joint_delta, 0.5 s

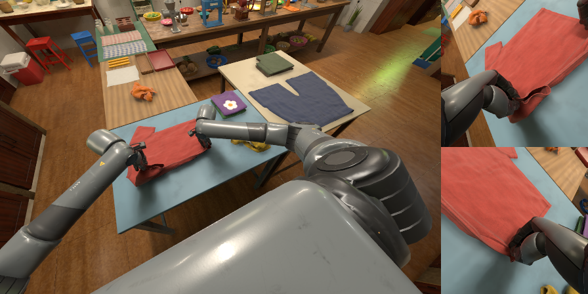R joints 33 44 -54 97 44 -74 45, 532 -162 45, -42 -6 -91, 90 12 -42, 0, tips 16 46 120, 24 56 124, 6 57 125, -13 51 121. L joints 31 44 -48 109 41 -83 51, 515 137 105, -38 3 -92, -92 10 38, 0, tips 16 -44 121, 24 -57 125, 6 -55 124, -13 -50 121. Torso joints 706. Base. Camera 113 -32 688, 49 -25 -83, -46 -89 0

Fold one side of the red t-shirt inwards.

R518487499474527478486500t505523488i499482492m500490495r500500500 L535476502442530487482500t505474487i498519492m500509496r500500500 B500500500
